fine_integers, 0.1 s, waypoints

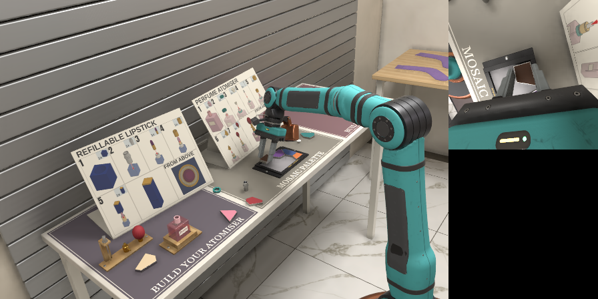R 633 -263 923, 11 37 -92, 96 -27 0, 37. Camera 41 966 1701, 47 -75 -47, -87 -48 -10
63289,-26316,92286,-22913,-17328,-4542,3653

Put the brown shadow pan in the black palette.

63248,-26312,92112,-22950,-17312,-4526,2866
